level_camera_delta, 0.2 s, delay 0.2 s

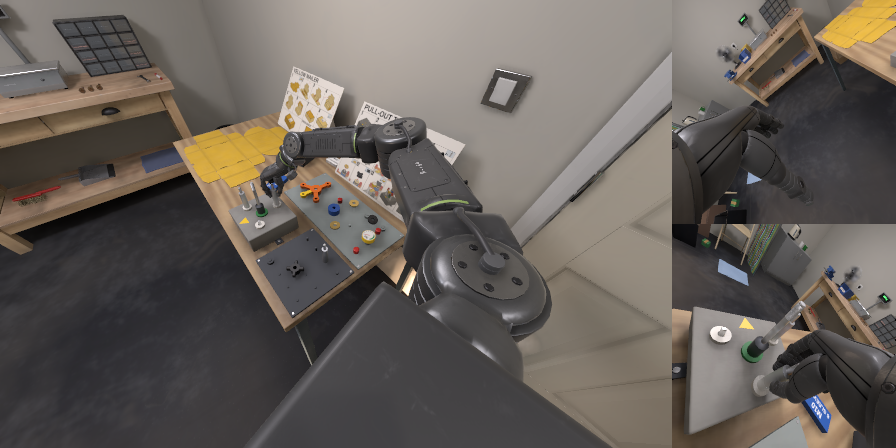R -203 487 564, -5 100 0, -99 -4 12, 12, tips 12 26 104, 21 50 106, 5 50 105, -8 36 47, -18 35 43. L -468 252 71, 0 100 0, 74 0 -67, 81, tips 13 10 103, 18 -89 104, 3 -90 105, -11 -90 102, -24 -88 86. Base. Head -48 49. Camera 594, 0 75 66, 100 0 0

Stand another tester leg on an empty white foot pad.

R499502500500500500508t500495500i500506500m500506501r500500500l500500500 L500500500500500500500 B500500500 E500500
